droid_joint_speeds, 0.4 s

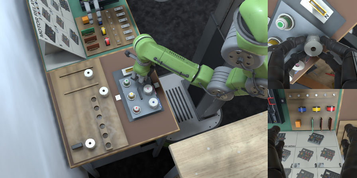R joints 22 -33 88 61 113 156 2, 415 -330 208, 0 0 -100, 0 100 0, 126, tips 18 -74 147, 18 74 147, -18 74 147, -18 -74 147. L joints -45 -40 61 81 134 128 -145, 288 -8 70, 0 0 -100, -81 -58 0, 27, tips 19 22 146, 18 -21 146, -18 -19 146, -18 20 146. Torso joints 780. Base. Camera 513 488 1261, -13 -35 -93, -94 33 1

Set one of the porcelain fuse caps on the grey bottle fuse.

[0.00, 0.00, 0.00, 0.00, 0.00, 0.00, 0.00, 0.00, 0.000, 0.000, 0.000, 0.000, 0.000, 0.000, 0.000, 0.000, 0.000, 0.000, 0.000, 0.000, -0.02, 0.14, -0.22, 0.16, -0.12, 0.17, 1.52, 0.79, 0.000, 0.000, 0.000, 0.000, 0.003, 0.000, 0.000, 0.000, 0.000, 0.000, 0.000, 0.000, 0.000, 0.000, 0.000, 0.000]
